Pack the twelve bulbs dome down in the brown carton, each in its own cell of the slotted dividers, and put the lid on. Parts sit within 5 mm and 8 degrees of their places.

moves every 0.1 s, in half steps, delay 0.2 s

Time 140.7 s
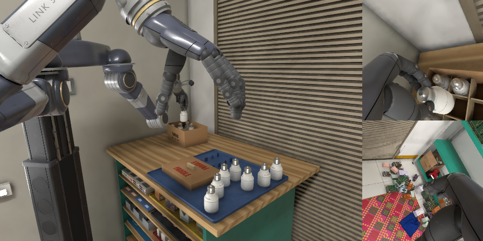C515 R504519340500600500598500478096t515488623i521606624m504606625r487607622l472604602e423516320 L501576620500600500465500406019t515470624i524436625m506435625r490458556l478458551e467571540

hold
hold
L498520496499500499500
L498542493500500497500
L497560494500500497500
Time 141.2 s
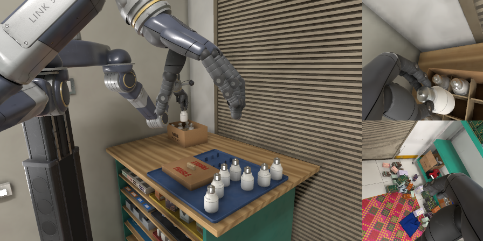C515 R504519340500600500598500478096t515488623i521606624m504606625r487607622l472604602e423516320 L501576620500600500465500406019t515470624i524436625m507435625r490458556l478458551e467572539

L499568499
L499572499
L499570499
L497560500
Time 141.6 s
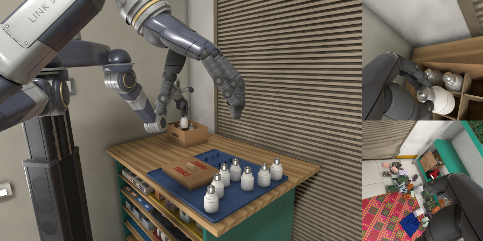C515 R504519340500600500598500478096t515488623i521606624m504606625r487607622l472604602e423516320 L501590619502600500465500406019t515470624i524436625m507435625r490458556l478458551e463578533

L497546500
L497534500
L499524499t501493499i499504499m500503499
L499512499t500498500i500501500m500501500
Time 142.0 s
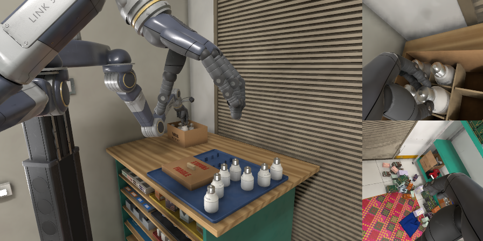C515 R504519340500600500598500478096t515488623i521606624m504606625r487607622l472604602e423516320 L501602619502600500465500406019t515470624i524436625m507435625r490458556l478458551e461581530

Lt500501500i500499500m500499500
Lt500502500i500498500m500498500
Lt500503500i500497500m500497500
hold
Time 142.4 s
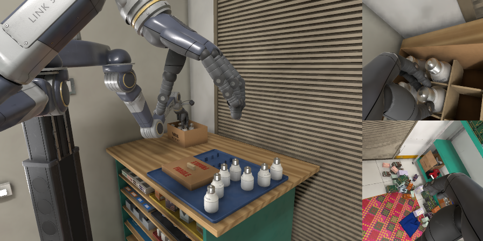C515 R504519340500600500598500478096t515488623i521606624m504606625r487607622l472604602e423516320 L501605619502600500465500406022t515471624i524435626m507434625r490458556l478458551e461581529

Lt500501500i500498500r500500501
Lt500501500i500498500r500500503l500501501
Lr500501503l501502505
Lt500501500r500502507l500501504
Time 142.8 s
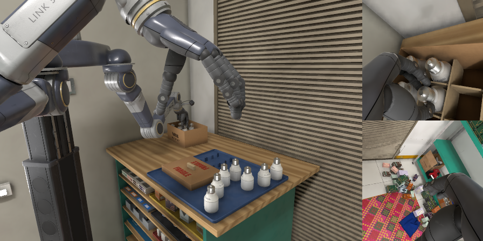C515 R504519340500600500598500478096t515488623i521606624m504606625r487607622l472604602e423516320 L501605619502600500465500406027t515473624i524432626m507431625r490458557l478459552e461581529

Lt500501500l500501503
Li499500500r500501505l500500502
hold
Ll500500502
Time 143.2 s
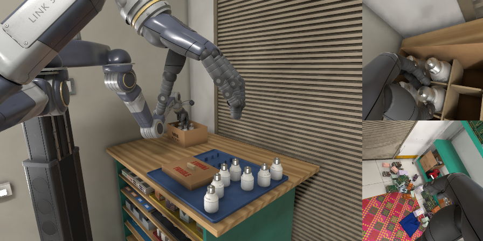C515 R504519340500600500598500478096t515488623i521606624m504606625r487607622l472604602e423516320 L501605619502600500465500406028t514474624i524431626m507431625r490460564l478460556e461581529

Lr500500501
L497494500l500500502
L497474500l501500501
L500448497t501505501i500496500m500496500l501500501
L507428480m500495500
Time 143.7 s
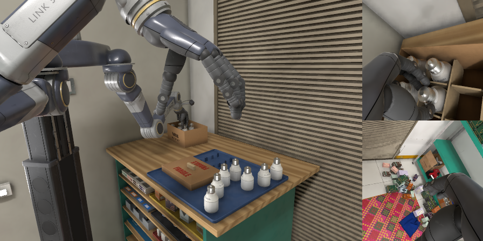C515 R504519340500600500598500478096t515488623i521606624m504606625r487607622l472604602e423516320 L501602619502600500465500406028t514475624i523431626m507431625r490460566l478460559e461581530

L515424457500498500500t500504500e509494502
L523450429500496500500
L531482409500496500500
L534498399499496501500
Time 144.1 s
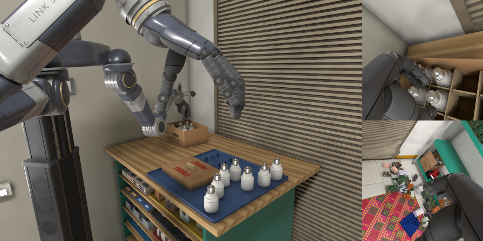C515 R504519340500600500598500478096t515488623i521606624m504606625r487607622l472604602e423516320 L504589610502600500467501406038t515479625i523427626m507426626r490460566l479460559e463580529

L536500398499496501500
L536500398499496501500
L534500399497496500500
L534500399499496499500
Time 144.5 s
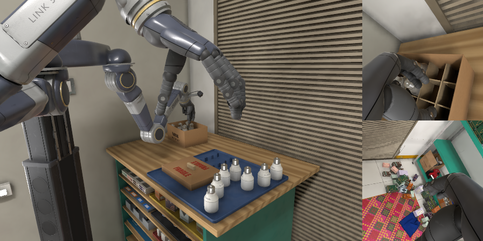C515 R504519340500600500598500478096t515488623i521606624m504606625r487607622l472604602e423516320 L512588588501600501470501405038t515480624i523427626m507426626r490460566l479460559e462585518

L534502399499496501500
L536502400499496501500
L536500400499496501500
L536500400499496501500
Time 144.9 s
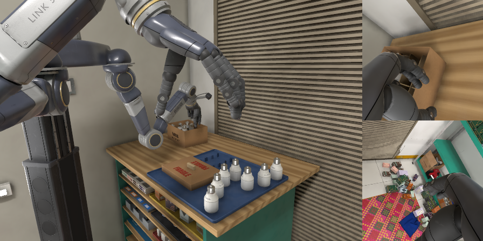C515 R504519340500600500598500478096t515488623i521606624m504606625r487607622l472604602e423516320 L520588565501600500473501404038t515480624i523427626m507426626r490460566l479460559e460587510

L536500400500496500500
L536500400500496500500
L534500402497496500500
L534500402497496500500
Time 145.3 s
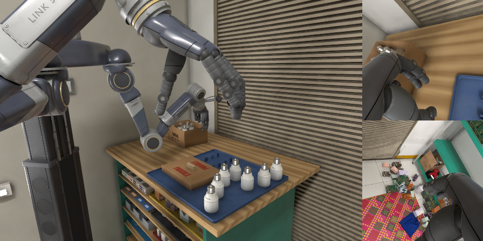C515 R504519340500600500598500478096t515488623i521606624m504606625r487607622l472604602e422516320 L528588543501600501476501403038t515480624i523427626m507426626r490460566l479460559e462587505

L536500400499496501500
L536498400
L534498402500496500500e536484451
L534498402e533482425
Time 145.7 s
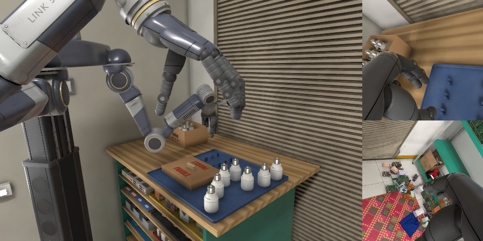C515 R504519340500600500598500478096t515488623i521606624m504606625r487607622l472604602e422516320 L537588521500600501479501402038t515480624i523427626m507426626r490460566l479460559e469585500

L536500400497496500500e530478416
L536500400497496500500e527472422
L534500402500496500500e525468431
L533504403500496500500e522464434
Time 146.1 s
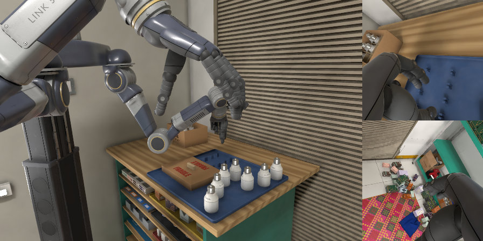C515 R504519340500600500598500478096t515488623i521606624m504606625r487607622l472604602e422516320 L545588499500600500483500402038t515480624i523427626m507426626r490460566l479460559e475580483

L531512412e515464430
L521528441500498500500e500478446
L508540470e493494475
L502528491
